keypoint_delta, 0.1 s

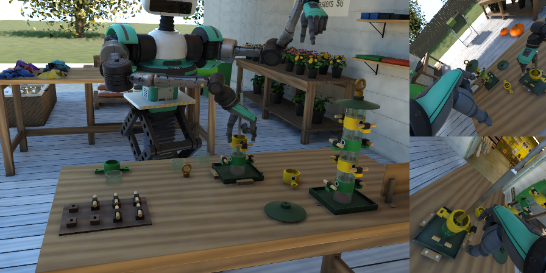R 139 389 1188, 0 100 2, 96 0 27, 47, tips 15 4 124, 15 89 126, 7 44 74, -10 41 64, -22 40 58. L 369 66 1342, 0 100 -1, -7 0 100, 72, tips 15 12 123, 15 -106 124, 6 -43 74, -10 -40 66, -21 -39 60. Base. Camera 546, 1 31 95, 100 -3 0

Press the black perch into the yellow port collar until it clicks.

R472498490496501500504501502t501499500i500500500m500500500r500500502l500500500 L499500500501499495500499504t500500500i500500500m500500500r500500500l500500500 B500500500
